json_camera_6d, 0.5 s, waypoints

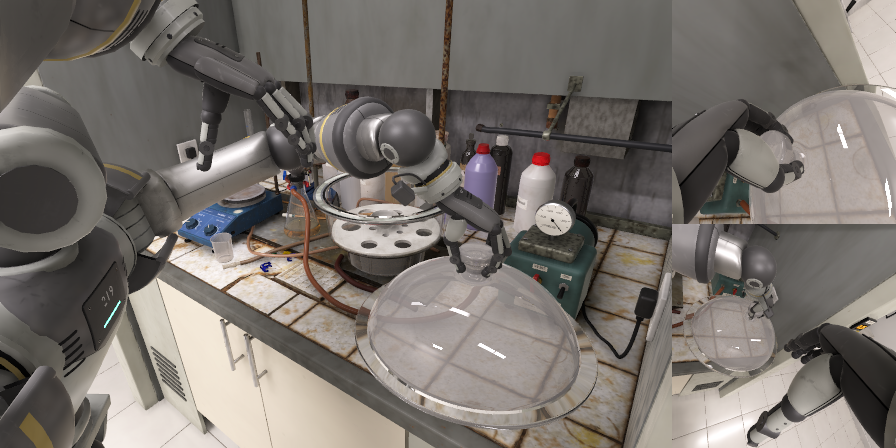R -80 -66 409, 6 89 45, 99 -10 6, 81, tips 13 -10 103, 18 89 104, 3 90 105, -11 90 102, -24 88 86. L 190 59 581, 5 89 45, -95 -9 28, 21, tips 16 -26 103, 19 -59 105, 3 -62 105, -11 -63 102, -24 -59 92. Camera 574, -6 -89 -45
{"right": {"position": [-0.080, -0.066, 0.409], "rotation": [-0.098, -0.441, 0.892, 0.993, -0.100, 0.060], "gripper": 0.081, "thumb": [0.013, -0.010, 0.103], "index": [0.018, 0.089, 0.104], "middle": [0.003, 0.090, 0.105], "ring": [-0.011, 0.090, 0.102], "little": [-0.024, 0.088, 0.086]}, "left": {"position": [0.190, 0.059, 0.581], "rotation": [-0.294, 0.439, -0.849, -0.954, -0.089, 0.285], "gripper": 0.021, "thumb": [0.016, -0.026, 0.103], "index": [0.019, -0.059, 0.105], "middle": [0.003, -0.062, 0.105], "ring": [-0.011, -0.063, 0.102], "little": [-0.024, -0.059, 0.092]}}

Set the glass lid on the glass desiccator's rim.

{"right": {"position": [-0.083, -0.066, 0.408], "rotation": [-0.098, -0.441, 0.892, 0.993, -0.101, 0.059], "gripper": 0.081, "thumb": [0.013, -0.010, 0.103], "index": [0.018, 0.089, 0.104], "middle": [0.003, 0.090, 0.105], "ring": [-0.011, 0.090, 0.102], "little": [-0.024, 0.088, 0.086]}, "left": {"position": [0.172, -0.068, 0.568], "rotation": [-0.295, 0.443, -0.847, -0.954, -0.079, 0.290], "gripper": 0.007, "thumb": [0.016, -0.057, 0.087], "index": [0.017, -0.042, 0.100], "middle": [0.003, -0.052, 0.102], "ring": [-0.010, -0.058, 0.101], "little": [-0.023, -0.058, 0.092]}}
